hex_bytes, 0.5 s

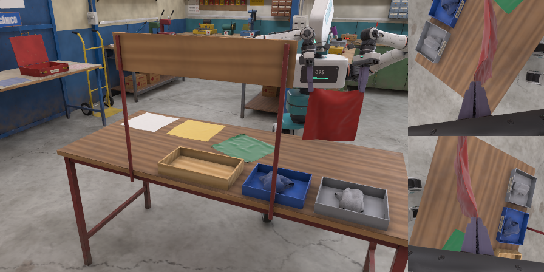R 510 392 1499, 7 94 -33, -33 -29 -90, 2. L 746 392 1484, -11 94 -32, -22 29 93, 2. Base. Camera 1523, 0 39 92, 100 0 0

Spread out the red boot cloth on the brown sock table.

77E6EC93F81B7F6802F5978391A93D7E97E0808F64800800800
